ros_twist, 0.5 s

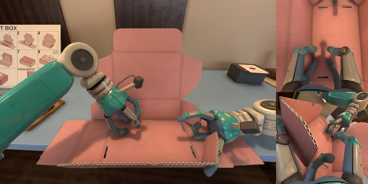R 383 -114 868, -5 97 -24, 100 5 0, 126, tips 0 -98 105, 48 0 123, 0 101 104, 18 0 78. L 420 29 864, 4 -50 -86, -70 -63 34, 41, tips 0 27 123, 26 0 123, 0 -28 123, -27 0 123. Base. Head 2 31. Camera 164 2 1127, 85 2 -52, 3 -100 0

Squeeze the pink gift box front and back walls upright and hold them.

right_twist: {linear: {x: 0.000, y: 0.000, z: 0.000}, angular: {x: 0.00, y: 0.00, z: 0.00}}
right_gripper: {position: 0.126}
right_thumb: {thumb_x: 0.000, thumb_y: 0.016, thumb_z: 0.015}
right_index: {index_x: 0.000, index_y: 0.000, index_z: 0.000}
right_middle: {middle_x: 0.000, middle_y: -0.017, middle_z: 0.015}
right_ring: {ring_x: -0.008, ring_y: 0.000, ring_z: 0.009}
left_twist: {linear: {x: 0.000, y: 0.000, z: 0.000}, angular: {x: 0.00, y: 0.00, z: 0.00}}
left_gripper: {position: 0.046}
left_thumb: {thumb_x: 0.000, thumb_y: 0.000, thumb_z: 0.000}
left_index: {index_x: 0.000, index_y: 0.000, index_z: 0.000}
left_middle: {middle_x: 0.000, middle_y: 0.002, middle_z: 0.000}
left_ring: {ring_x: 0.000, ring_y: 0.000, ring_z: 0.000}
cmd_vel: {linear: {x: 0.000, y: 0.000}, angular: {z: 0.000}}
head: {pan: 0.00, tilt: 0.00}
